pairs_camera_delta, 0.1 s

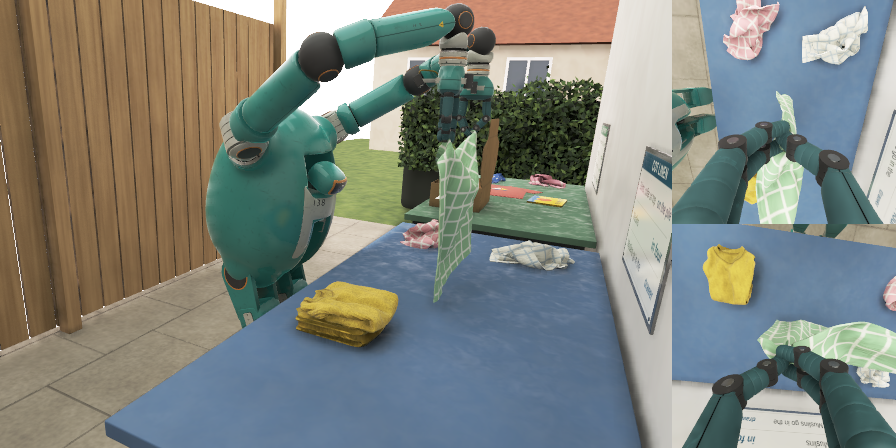R 246 -198 1020, -3 96 27, 29 -25 93, 0, tips 0 -3 144, 12 0 145, -12 3 147. L 378 -256 1264, -2 96 27, 89 14 -44, 0, tips 0 0 144, 12 -2 146, -12 -4 147. Base. Camera 1290, 4 -97 -26

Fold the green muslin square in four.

R: grip=+1 thumb thumb_x=+0 thumb_y=+19 thumb_z=-12 index index_x=+0 index_y=-14 index_z=-8 middle middle_x=+0 middle_y=-19 middle_z=-10 | L: position x=+0 y=+0 z=+0 thumb thumb_x=+0 thumb_y=-23 thumb_z=-15 index index_x=+0 index_y=+17 index_z=-10 middle middle_x=+0 middle_y=+20 middle_z=-11 | base forward=+0 left=+0 turn_left=+0.0
